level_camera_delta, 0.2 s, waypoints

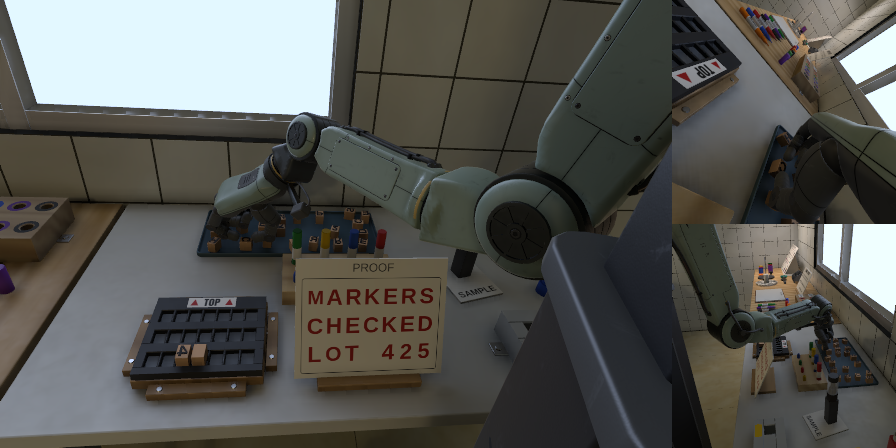R -135 449 632, 1 96 28, -100 0 3, 9, tips 22 36 129, 23 77 131, 8 52 89, -13 48 80. Base. Camera 470, 4 54 84, 100 -8 0

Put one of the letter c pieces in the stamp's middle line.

R500499500500499500497t500500500i501496500m500501499r500500500 B500500500
